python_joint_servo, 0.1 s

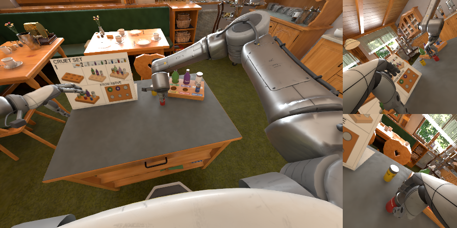R joints 96 33 -104 87 -121 62 -79, 673 -43 861, 2 -1 -100, 98 -20 2, 30, tips 15 28 134, 25 74 135, 7 74 135, -11 69 132. L joints 4 92 -17 111 -58 18 141, 555 360 1004, 35 -24 -90, -75 51 -43, 104, tips 9 10 133, 25 -113 134, 6 -113 135, -11 -113 131. Torso joints 691. Base. Camera 130 -10 1383, 61 -10 -79, -17 -99 0
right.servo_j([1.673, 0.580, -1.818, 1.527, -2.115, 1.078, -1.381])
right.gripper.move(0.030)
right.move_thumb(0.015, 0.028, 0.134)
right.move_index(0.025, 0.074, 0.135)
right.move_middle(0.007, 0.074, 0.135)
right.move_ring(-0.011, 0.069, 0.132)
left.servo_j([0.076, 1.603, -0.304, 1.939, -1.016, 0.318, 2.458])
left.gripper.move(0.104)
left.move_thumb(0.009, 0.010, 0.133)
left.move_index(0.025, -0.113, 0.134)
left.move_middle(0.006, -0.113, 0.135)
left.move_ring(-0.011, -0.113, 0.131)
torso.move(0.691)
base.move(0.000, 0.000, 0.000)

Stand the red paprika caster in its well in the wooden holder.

right.servo_j([1.676, 0.582, -1.817, 1.529, -2.112, 1.080, -1.382])
right.gripper.move(0.015)
right.move_thumb(0.015, 0.037, 0.132)
right.move_index(0.024, 0.068, 0.134)
right.move_middle(0.007, 0.071, 0.134)
right.move_ring(-0.011, 0.070, 0.132)
left.move_thumb(0.009, 0.011, 0.133)
left.move_index(0.025, -0.114, 0.134)
left.move_ring(-0.011, -0.114, 0.131)
